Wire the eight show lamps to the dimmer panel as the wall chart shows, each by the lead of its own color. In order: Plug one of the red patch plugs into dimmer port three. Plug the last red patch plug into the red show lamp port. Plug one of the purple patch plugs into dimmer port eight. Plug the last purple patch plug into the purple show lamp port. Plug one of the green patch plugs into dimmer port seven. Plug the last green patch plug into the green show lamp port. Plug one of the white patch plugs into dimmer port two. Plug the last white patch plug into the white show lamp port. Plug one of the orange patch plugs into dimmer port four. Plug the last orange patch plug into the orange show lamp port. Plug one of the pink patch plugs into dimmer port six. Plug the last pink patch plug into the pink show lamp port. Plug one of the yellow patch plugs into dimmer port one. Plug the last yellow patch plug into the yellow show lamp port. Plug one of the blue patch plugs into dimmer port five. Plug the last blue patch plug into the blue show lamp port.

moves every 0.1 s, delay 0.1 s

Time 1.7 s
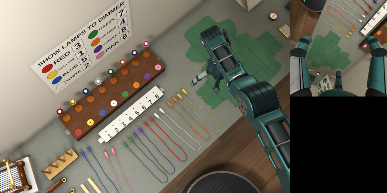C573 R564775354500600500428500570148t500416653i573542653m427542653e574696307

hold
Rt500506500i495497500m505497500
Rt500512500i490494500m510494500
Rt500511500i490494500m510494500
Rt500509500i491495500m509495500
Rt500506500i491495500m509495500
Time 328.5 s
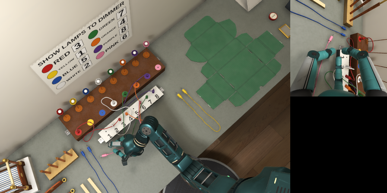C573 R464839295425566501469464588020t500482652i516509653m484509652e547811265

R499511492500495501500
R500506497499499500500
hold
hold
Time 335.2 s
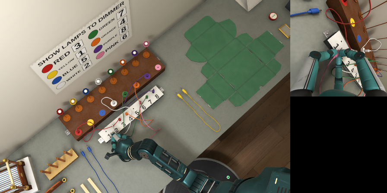C573 R463847309449563558545462581008t500486651i508505650m488507651e554815253

R501508498t500497501i506503502
R501506499t500499500
R501505499
R500505500
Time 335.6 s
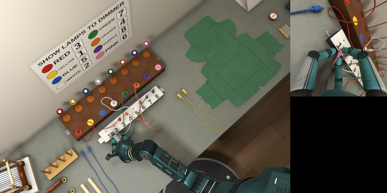C573 R464849308449563558545462581020t500482652i517510653m485509652e555816252

Ri498499500
hold
Rt500502500i499499500m502499500
Rt500504500m504498500
hold
Rt500504500m504498500
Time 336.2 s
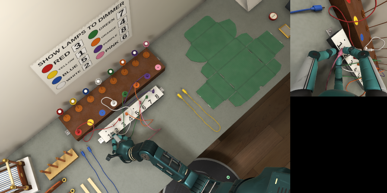C573 R464849308449563558545462581019t500484652i518511653m486508652e556816252

Rt500504500m504497500
Rt500504501m504498500
Rt500504501m505497500
Rt500501499i498499499m502499499
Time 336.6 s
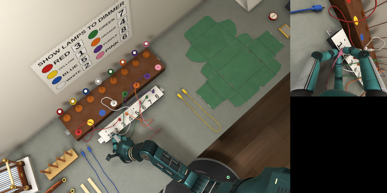C573 R464849308449563558545462581013t500489653i519511653m490506653e556816252

Rt500504497i492495497m506497496
Ri490494496m507496495
Rt500504497
Rt500504497i490494496m507497496
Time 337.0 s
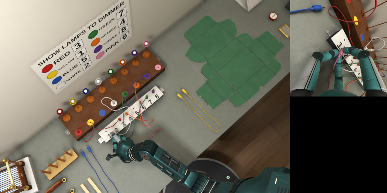C573 R464849308449563558545462581010t500491652i519511652m492504652e556816252

R500503500t500505497i489494495m508496495
Rt500506497i488493494m509496495
Ri487492494m509495495
Rt500507497i485491493m510495494
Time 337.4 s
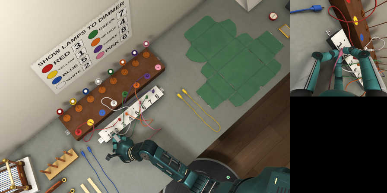C573 R464849308449563558545461581009t500491651i518511652m493504651e555816252

R500499500t500508496i484490492m511495493
R501494499i483490491m512494493
R500490500t500509495i482489490m513494492
R500488500t500510495i483490491m514492491
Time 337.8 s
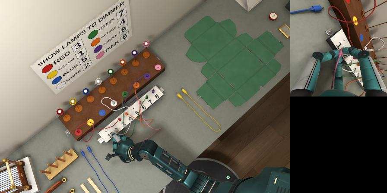C573 R464848308449564558544462581007t500492651i517510652m494504651e555816252

R500484500t500511494i482490490m515491490
R500482500i481489489m516491489
R500481500t500512493i480488488
R500483500t500512493i479488488m516491489
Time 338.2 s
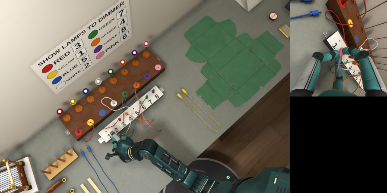C573 R464842308449564558544462581005t500493650i517510652m495503650e554815253

R500489500t500513492i478487487m517490488
Rt500514492i477487486m518490487
Rt500515491i476486485m519489486
Rt500516490i475486484m520488484
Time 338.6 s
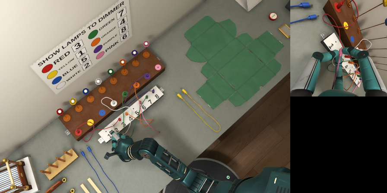C573 R464838308449564558544462581005t500493651i516510652m495503650e553815254

Rt500517489i475485483m521488483
R500499500i474485483m522487483e498504502
Rt500518489i473484482m523487482e496508503
Rt500519488i472484481m524486481e495512503
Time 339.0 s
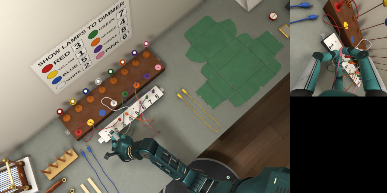C573 R464838308449564558544462581004t500493650i516509652m495503650e553815254

Ri472484480e495513504
Re495513503
R500500501e496510503
Re497505502
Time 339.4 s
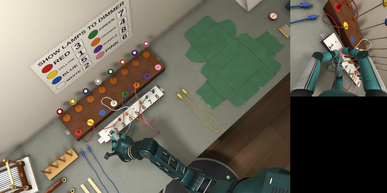C573 R464838308449564558544462581004t500493650i516509652m495503650e551821255

hold
hold
R503491505499502500500
R508481513497505500500
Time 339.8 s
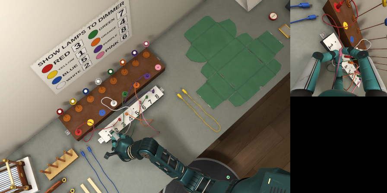C573 R464837308449564558544462581004t500493650i516509652m495503650e551822256

R516476527492515500500
R523477538487524500500
R525482544483530501500
R525487544482532502500
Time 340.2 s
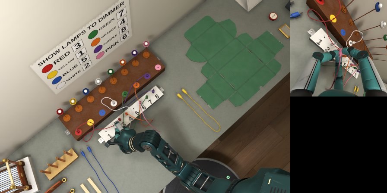C573 R470829318461570559559470575004t500493650i516509652m495503650e546820262

R524492542483532503500
R524493541483532504500
R524495541483532504500
R524496542483532505500
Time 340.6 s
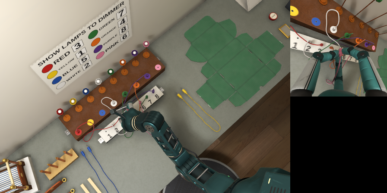C573 R481825335483584552588489546004t500493650i516509652m495503650e542814274

R524497542484532506500
R524498542484531507500
R524499541484531508500t500522485i469482476m527484476
R524500541485531509500t500521486i470483478m525485478
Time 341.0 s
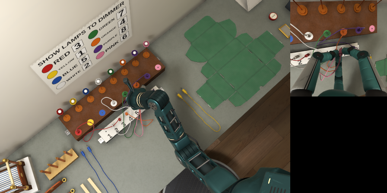C573 R491824352496594535600503503004t500493650i516509652m495503650e542807286

R524501542486532509500t500523483i467481474m528484474
R525503542486532510500t500526481i464479470m531482470
R525504543486531511500t500527480i463479468m532481468
R525506543487531512500
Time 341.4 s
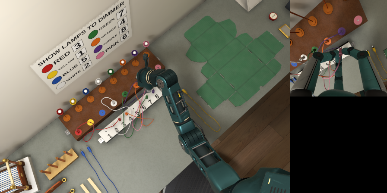C573 R501825369495599515590511457004t500493650i516509652m495503649e545799299

R524509544488531512500
R523512544489529512500
R517513536492522509500
R510513525496513506500
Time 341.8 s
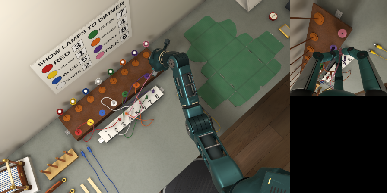C573 R511829387481598501561512422003t500493650i516509652m495503649e551788310

R504511514499506502500
R501508507
R499504502501500500500t500525482i465480471m530483471
Rt500520487i471483479m525486479
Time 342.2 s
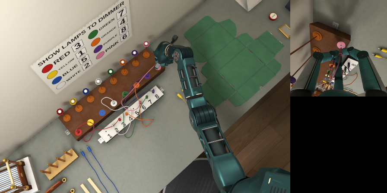C573 R514833394476597499550511414003t500493650i516509652m495503649e552780315

Rt500519488i472484480m523486481
hold
hold
hold
hold
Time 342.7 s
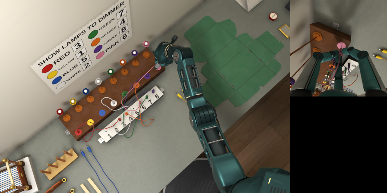C573 R513834394476597499550512414004t500493650i516509652m495503650e552780315

R500499500
Re500505500
Re500510500
Re500514501
Re500513501
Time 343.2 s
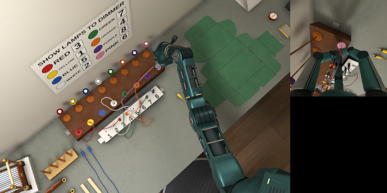C573 R513834394476597499550512414004t500493650i516509652m495503650e552782315

R500500500e500511501
Re500507501
hold
hold
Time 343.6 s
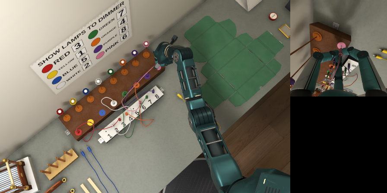C573 R513834394476597499550512414004t500493650i516509652m495503650e552787316

hold
hold
R497499500499500495500
R495499500498500490500
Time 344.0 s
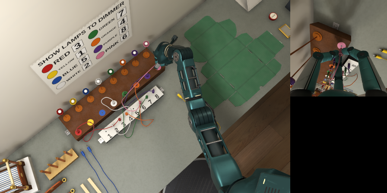C573 R513834394476597499550511414004t500493650i516509652m495503650e552787316

R495498500499499492500t500520487i470483479m525485479
Rt500519488i472484480m524486481
R500500500500500499500
hold
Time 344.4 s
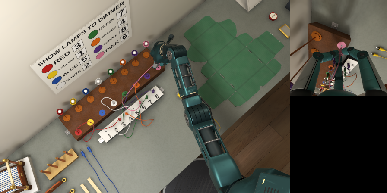C573 R512833394485599498551506414004t500493650i516509652m495503650e549782317

hold
hold
hold
R501504501
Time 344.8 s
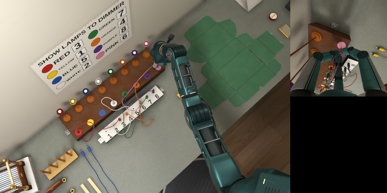C573 R512833394486599498551505414004t500493650i516509652m495503650e548782317

R502507502
R501507501
R499505499
R498504498
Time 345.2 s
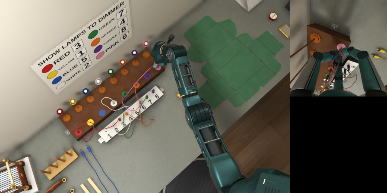C573 R512835395486599498551505414004t500493650i516509652m495503650e549781318

R498503498
R499502499
R499502499
R500502500
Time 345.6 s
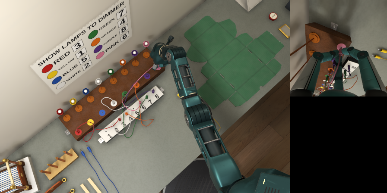C573 R512837394486599498551505414004t500493650i516509652m495503650e548783317

R500503500
R500504500
R500504500
Rt500521486i470483478m525485478
